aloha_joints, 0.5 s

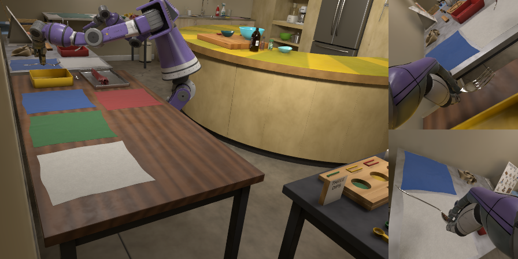R joints 61 33 -24 115 29 -103 38, 528 -202 1030, 0 0 -100, 99 -10 0, 0, tips 16 39 124, 24 55 125, 6 53 124, -10 43 56. L joints 85 11 -11 37 46 -81 -59, 672 166 958, 0 0 -100, -54 84 0, 3, tips 15 -37 125, 24 -55 125, 7 -56 125, -10 -41 61. Torso joints 471. Base. Camera -203 1908 1409, -1 -91 -41, -100 -3 8
[1.485, 0.185, -0.198, 0.642, 0.811, -1.407, -1.034, 0.04, 0.015, -0.037, 0.125, 0.024, -0.055, 0.125, 0.007, -0.056, 0.125, -0.010, -0.041, 0.061, 1.063, 0.574, -0.423, 2.007, 0.501, -1.804, 0.656, 0.00, 0.016, 0.039, 0.124, 0.024, 0.055, 0.125, 0.006, 0.053, 0.124, -0.010, 0.043, 0.056, 0.471, 0.000, 0.000, 0.000]

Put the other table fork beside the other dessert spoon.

[1.357, 0.227, -0.179, 1.027, 0.781, -1.539, -0.764, 0.00, 0.016, -0.043, 0.123, 0.023, -0.054, 0.125, 0.006, -0.053, 0.125, -0.010, -0.041, 0.061, 1.064, 0.575, -0.423, 2.007, 0.503, -1.804, 0.656, 0.00, 0.016, 0.046, 0.122, 0.023, 0.050, 0.123, 0.006, 0.050, 0.123, -0.010, 0.043, 0.056, 0.471, 0.000, 0.000, 0.000]
